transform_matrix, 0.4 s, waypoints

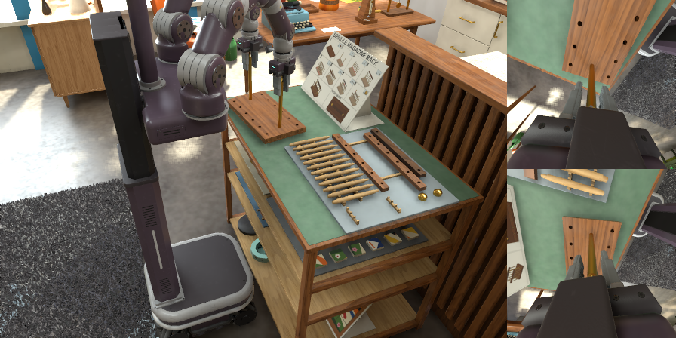R 425 109 198, 0 0 -100, -92 -39 0, 34. L 392 367 194, 0 0 -100, -96 -27 0, 34. Base. Camera -150 -1159 908, 27 74 -62, 94 -35 -1
right matrix: 0.392 -0.920 -0.002 0.425 -0.920 -0.392 -0.005 0.109 0.004 0.004 -1.000 0.198; gripper: 0.034
left matrix: 0.271 -0.963 -0.002 0.392 -0.963 -0.271 0.004 0.367 -0.004 0.001 -1.000 0.194; gripper: 0.034
base: 0.000 0.000 0.000

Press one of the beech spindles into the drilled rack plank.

right matrix: 0.586 -0.811 -0.008 0.425 -0.811 -0.586 -0.002 0.107 -0.003 0.008 -1.000 0.251
left matrix: 0.887 -0.461 -0.003 0.392 -0.461 -0.887 0.005 0.368 -0.005 -0.003 -1.000 0.194
